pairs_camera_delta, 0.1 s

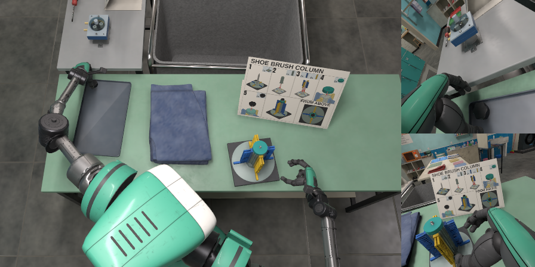R 329 142 1340, -64 -11 76, 52 -80 32, 51, tips 15 14 125, 24 80 125, 6 80 125, -10 40 66, -22 39 60. L -513 -257 1660, -1 36 93, 28 90 -34, 71, tips 15 -4 125, 23 -89 126, 6 -90 125, -10 -40 66, -22 -39 59. Base. Camera 1531, 1 -36 -93

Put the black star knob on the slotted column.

R: position x=+0 y=+0 z=+0 grip=+1 thumb thumb_x=+0 thumb_y=+0 thumb_z=+0 index index_x=+0 index_y=+0 index_z=+0 middle middle_x=+0 middle_y=+0 middle_z=+0 ring ring_x=+0 ring_y=+0 ring_z=+0 little little_x=+0 little_y=+0 little_z=+0 | L: position x=+0 y=+0 z=+0 rotation rx=+0.0 ry=+1.4 rz=+3.6 grip=-17 thumb thumb_x=+0 thumb_y=-9 thumb_z=+0 index index_x=+0 index_y=+9 index_z=+0 middle middle_x=+0 middle_y=+8 middle_z=+0 ring ring_x=+0 ring_y=+0 ring_z=-1 little little_x=+0 little_y=+0 little_z=-1 | base forward=+0 left=+0 turn_left=+0.0
